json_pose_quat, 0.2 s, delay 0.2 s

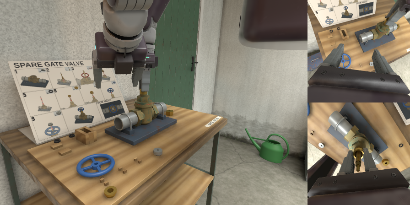R 487 3 177, 0 4 -100, 83 -56 -2, 28. L 389 209 234, 60 -37 -71, -52 -85 0, 78. Base. Camera 46 492 297, 60 -75 -26, -78 -63 2
{"right": {"position": [0.487, 0.003, 0.177], "rotation": [0.017, -0.884, -0.467, -0.011], "gripper": 0.028}, "left": {"position": [0.389, 0.209, 0.234], "rotation": [0.103, 0.891, -0.249, 0.367], "gripper": 0.078}, "base": [0.000, 0.000, 0.000]}

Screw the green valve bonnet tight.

{"right": {"position": [0.485, 0.002, 0.177], "rotation": [0.020, -0.924, -0.381, -0.008], "gripper": 0.016}}
